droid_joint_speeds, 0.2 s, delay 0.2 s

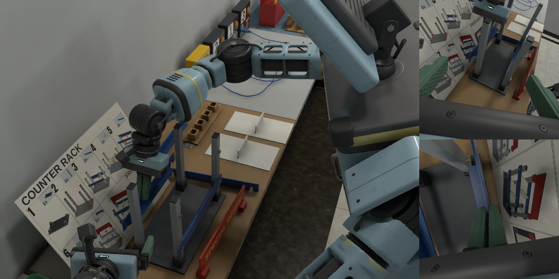R joints 104 12 -97 68 -85 64 -21, 582 1 124, 8 29 -95, 97 -26 0, 3. L joints 63 32 -6 76 -80 101 -64, 551 266 264, 5 -91 -40, -100 -5 -1, 110. Torso joints 466. Base. Camera 294 826 986, 10 -78 -62, -99 -13 -1

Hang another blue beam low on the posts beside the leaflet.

[-0.02, 0.03, -0.03, 0.14, -0.06, -0.05, 0.13, 1.00, 0.00, 0.00, 0.00, 0.00, 0.00, 0.00, 0.00, 0.00, 0.000, 0.000, 0.000, 0.00]
